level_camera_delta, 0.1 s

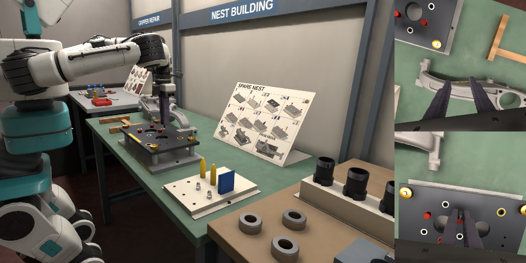R -140 282 1037, 0 100 -1, 55 -1 -83, 13. L -191 206 1294, 0 100 0, -85 0 52, 44. Base. Camera 384, 0 30 95, 100 0 0

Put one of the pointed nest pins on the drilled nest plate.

R489504533501500500487 L500500500 B500500500
